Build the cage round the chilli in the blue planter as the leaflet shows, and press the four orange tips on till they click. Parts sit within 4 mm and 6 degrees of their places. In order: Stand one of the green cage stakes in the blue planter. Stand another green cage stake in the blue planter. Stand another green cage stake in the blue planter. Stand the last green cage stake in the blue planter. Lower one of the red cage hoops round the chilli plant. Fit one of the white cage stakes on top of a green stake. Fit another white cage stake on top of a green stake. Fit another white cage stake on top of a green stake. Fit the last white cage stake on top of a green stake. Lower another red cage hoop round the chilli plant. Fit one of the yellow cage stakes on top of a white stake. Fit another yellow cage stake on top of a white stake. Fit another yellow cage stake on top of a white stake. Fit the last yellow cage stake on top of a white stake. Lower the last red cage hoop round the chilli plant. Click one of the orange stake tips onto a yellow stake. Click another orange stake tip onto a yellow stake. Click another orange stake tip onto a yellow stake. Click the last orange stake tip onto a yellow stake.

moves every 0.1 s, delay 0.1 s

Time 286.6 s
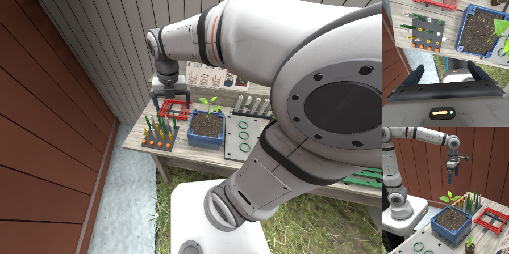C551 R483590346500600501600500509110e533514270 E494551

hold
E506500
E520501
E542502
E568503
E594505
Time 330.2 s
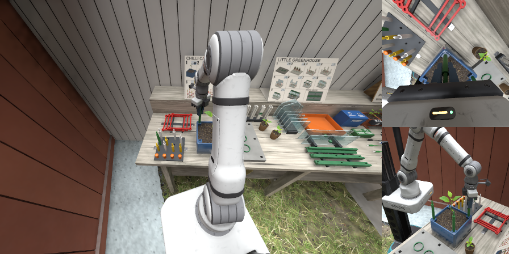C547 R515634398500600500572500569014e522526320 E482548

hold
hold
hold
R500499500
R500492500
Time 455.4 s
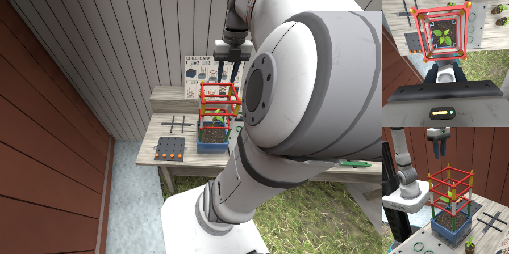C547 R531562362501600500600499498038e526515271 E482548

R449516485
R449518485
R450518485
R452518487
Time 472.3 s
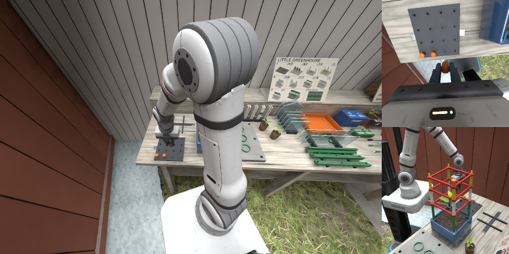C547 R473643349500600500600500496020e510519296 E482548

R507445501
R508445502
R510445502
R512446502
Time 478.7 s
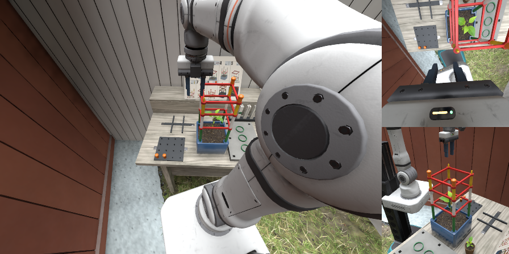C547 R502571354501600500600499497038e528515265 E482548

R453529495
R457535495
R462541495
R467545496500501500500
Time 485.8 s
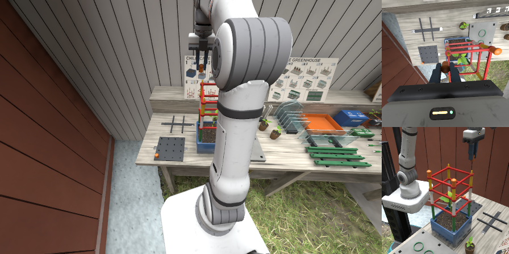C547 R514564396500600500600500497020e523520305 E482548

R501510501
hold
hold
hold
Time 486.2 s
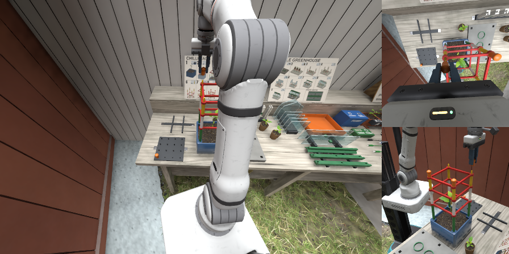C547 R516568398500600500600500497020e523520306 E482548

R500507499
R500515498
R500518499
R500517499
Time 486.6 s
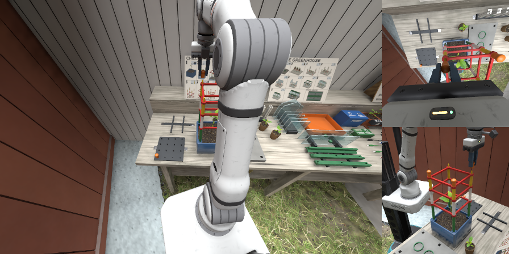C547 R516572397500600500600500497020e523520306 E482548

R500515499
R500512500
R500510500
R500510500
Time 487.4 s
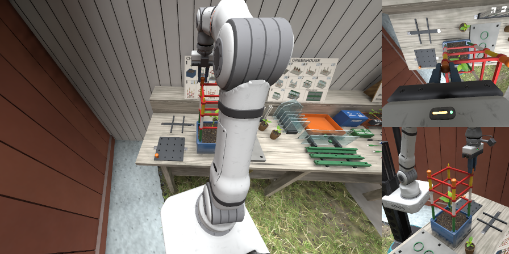C547 R515579398500600501600500497020e523520305 E482548

hold
R500506501
R500503501499499500518
R500502501
hold
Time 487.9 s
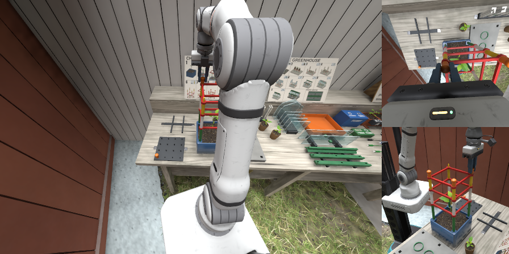C547 R515579397500600500600500498021e523520305 E482548

hold
hold
hold
R500498500
R500491500
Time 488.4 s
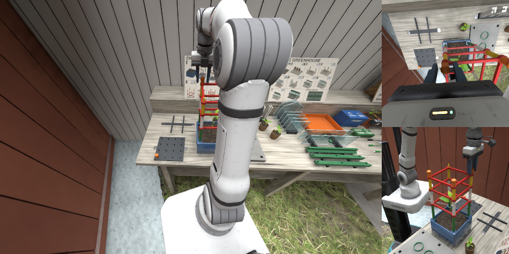C547 R515580397500600500600500498038e523520305 E482548

R499482499
R497472498
R492466495
R482474488
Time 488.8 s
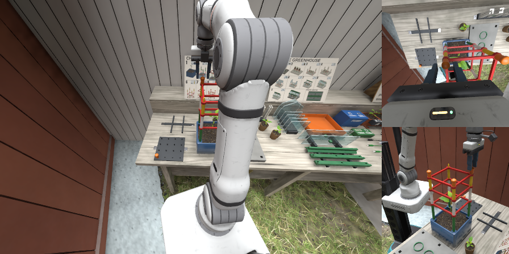C547 R515573397500600500600500498038e523520305 E482548

R472489480
R464506474500501500500
R461518471
R460526471
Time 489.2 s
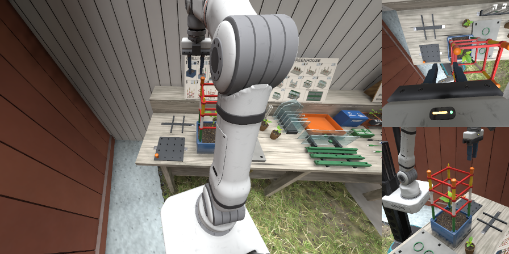C547 R504567390500600500600500497038e521518299 E482548

R461530472
R463533473
R464534474499500500500
R464534474
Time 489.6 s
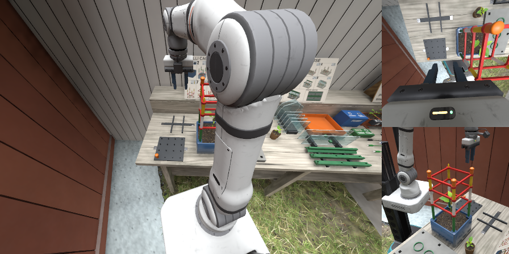C547 R488580378500600500600500497038e519517291 E482548

R464535475
R465537475
R467539476
R469541478500501501500
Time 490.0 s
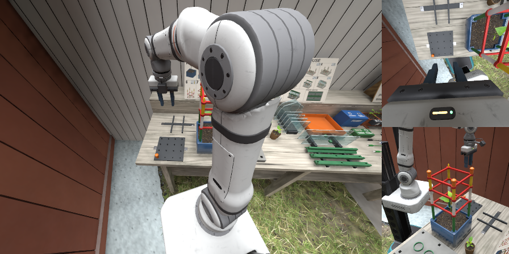C547 R472595367501600500600499497038e517517289 E482548

R471543479
R474545481
R476548483500500500500
R479550485
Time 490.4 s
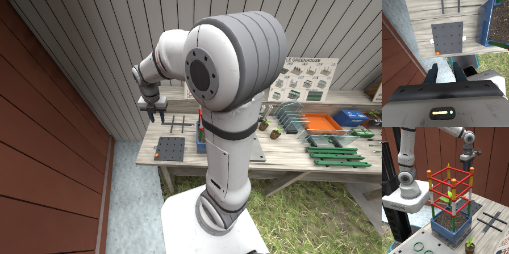C547 R460613358500600500600500496038e512518292 E482548

R482551486
R485552489
R487553491
R490554492
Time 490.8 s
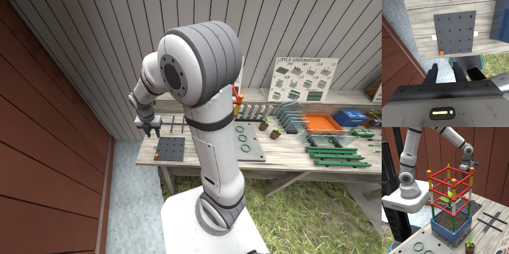C547 R451635353501600500600499496038e502521299 E482548

R493554494
R495552496
R497547497
R498534499
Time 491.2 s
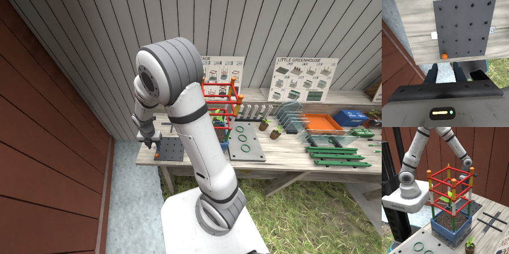C547 R448659350501600500600499496038e490528309 E482548

R500522499
R500510500
R500503500500501500500
hold
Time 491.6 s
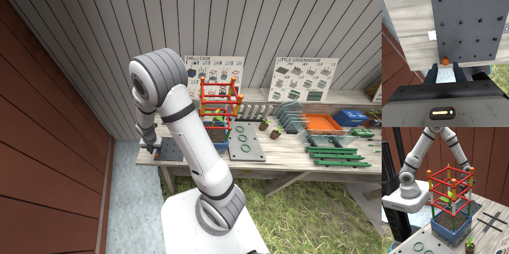C547 R447669350500600500600500496038e484533314 E482548

hold
R501505499
R501510499
R500516500
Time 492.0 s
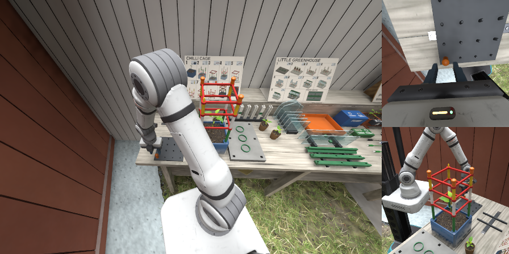C547 R447670350500600500600500495038e484534315 E482548

R500519500
R501517500
R501512500
R500506500
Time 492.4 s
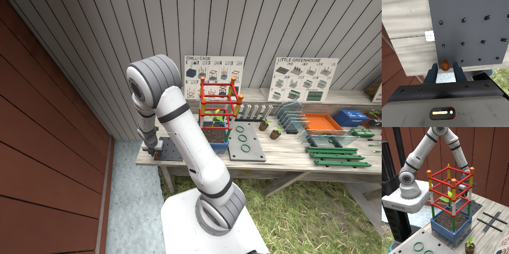C548 R448677349500600500600499495038e480538318 E482548

hold
hold
R500499499500500500462
hold
R500500500
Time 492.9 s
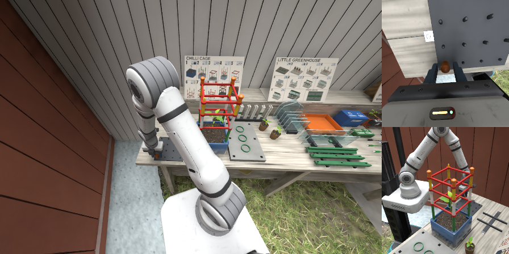C547 R447679349500600500600500495038e479539319 E482548

hold
hold
hold
hold
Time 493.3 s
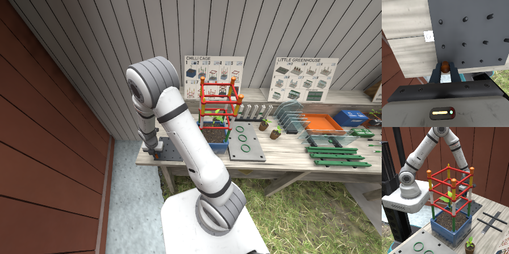C547 R448679349500600500600500495020e479539319 E482548

hold
R500491500
R500481500
R501468500
R501458500
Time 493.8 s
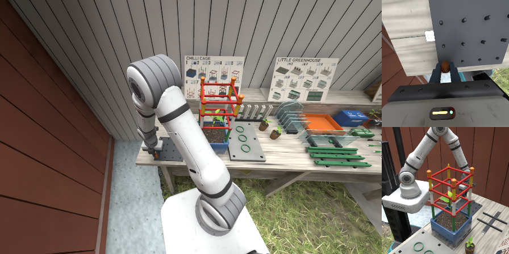C547 R448675349500600500600500495020e481537317 E482548

R502450500500499500500
R503446500
R505444501
R506444502
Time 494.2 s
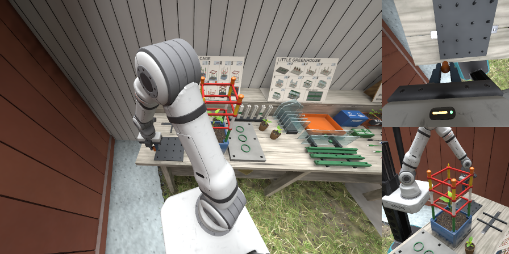C547 R448655349500600500600500496020e492527307 E482548

R508444502
R511445502
R513446503
R516447503
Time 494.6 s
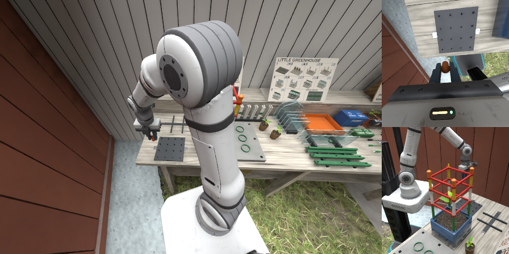C547 R452631350500600500600500496020e505520295 E482548

R519447504500499500500
R523449504
R527451504
R530453505
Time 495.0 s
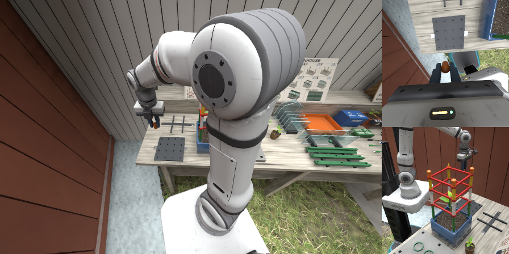C547 R460609352499600500600501497020e516516285 E482548

R534456506
R538460507
R541463507500499499500
R543465507
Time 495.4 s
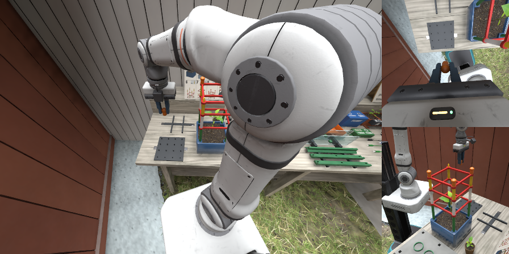C547 R475590354499600500600501497020e524515277 E482548

R544466508
R545466509
R546468509
R546471508
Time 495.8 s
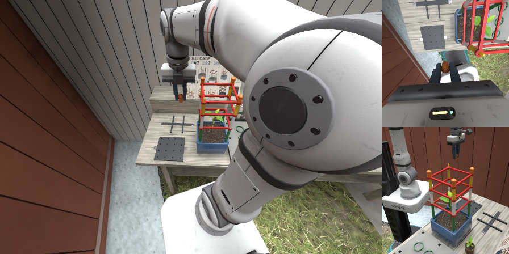C547 R493575357500600500600500498020e527515270 E482548

R543480508
R538489507500499500500
R526501505
R514510503
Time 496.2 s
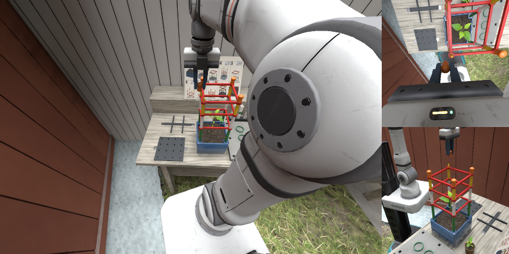C547 R511565359499600500600501498020e527515268 E482548

R505509502
hold
hold
hold
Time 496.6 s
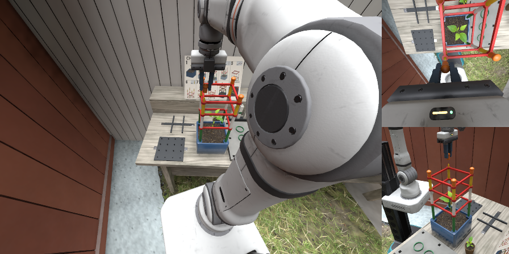C547 R515568360500600500600500499020e526515268 E482548

R499508500
R499515500
R500518501
R500517500
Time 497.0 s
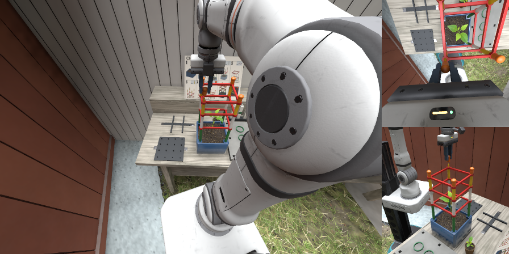C547 R515572360500600500600500499020e526515268 E482548

R500515500
R500513500
R500511500
R500510500
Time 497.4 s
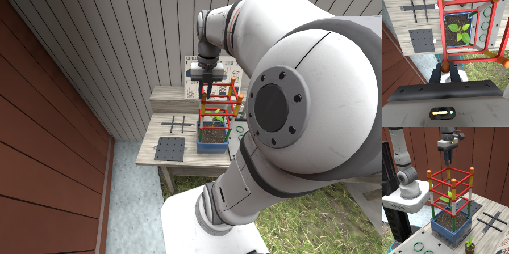C547 R515578360500600500600500499020e526515268 E482548

R500508500
R500510500
hold
hold
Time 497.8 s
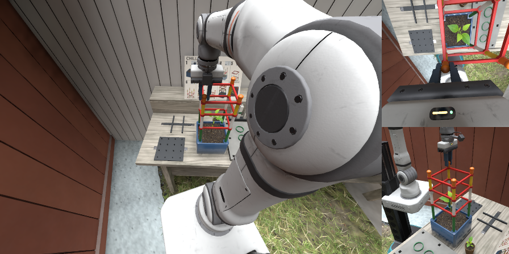C547 R515579361500600501600500499020e526515269 E482548

R500505500
R500502500499500500518
hold
R500502500
hold
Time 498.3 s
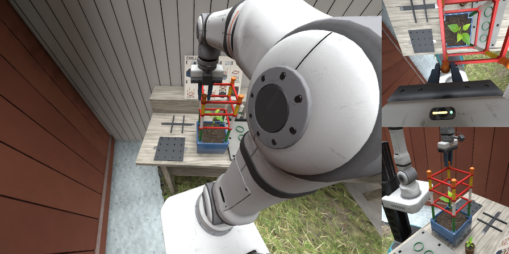C547 R515580360500600500600500499030e526515268 E482548

R500498500
R500492500
R500485500
R498474500
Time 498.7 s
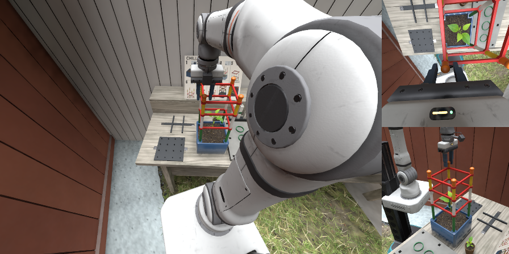C547 R515579360500600500600500499038e526515268 E482548

R493467499500500500540
R481467497500500500540
R468473495499500500540
R458482493499500500540
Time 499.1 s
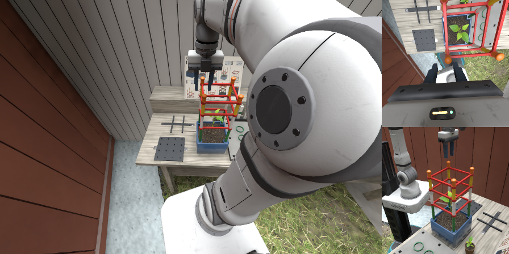C547 R511566360500600500600500499042e527515268 E482548

R453491492500500500540
R450496491500500500540
R450499491500500500540
R454501492
